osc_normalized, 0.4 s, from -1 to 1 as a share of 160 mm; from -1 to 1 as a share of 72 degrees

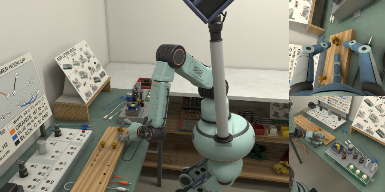R 377 247 903, 78 -50 -38, -32 21 -92, 39, tips 0 -26 146, 24 15 148, -25 14 147. Base. Camera -87 1375 1668, 27 -86 -42, -96 -29 -1

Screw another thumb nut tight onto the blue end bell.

[-0.101, 0.065, 0.075, 0.000, 0.000, 0.000, 0.44, 0.000, 0.000, 0.000, -0.007, -0.014, -0.008, 0.006, -0.006, 0.001, 0.000, 0.000, 0.000]
